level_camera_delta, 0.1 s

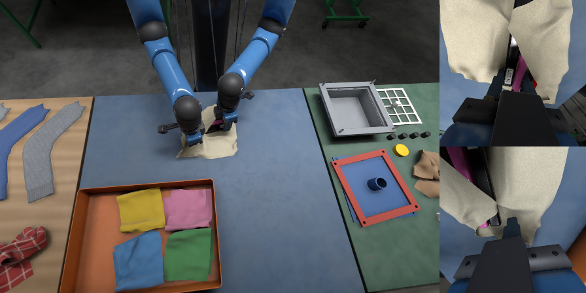R -63 691 305, 0 100 0, 36 0 -93, 0. L 59 687 388, 0 100 0, -30 0 95, 38. Base. Camera 704, 5 92 39, 100 -6 0

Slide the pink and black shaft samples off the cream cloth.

R500501500 L500500500500500500496
